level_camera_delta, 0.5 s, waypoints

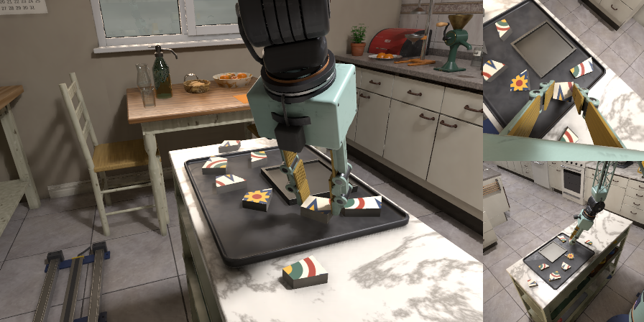R 124 298 517, 23 91 36, 85 0 -53, 50. Camera 365, -1 40 91, 100 4 0

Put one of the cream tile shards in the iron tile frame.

R505478518486442489494
